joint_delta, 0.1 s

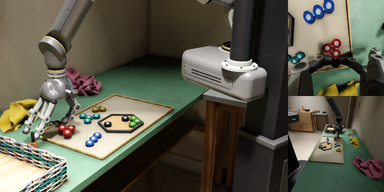R joints -53 56 -9 91 6 39 -75, 470 433 42, 0 3 -100, -16 99 3, 16, tips 0 -22 158, 30 110 169, 0 17 160, -30 110 168. Torso joints 831. Camera -651 875 589, 76 -54 -35, -58 -81 0

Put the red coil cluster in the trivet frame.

R499500500499499501501485t500502499i500506496m500497499r500498501
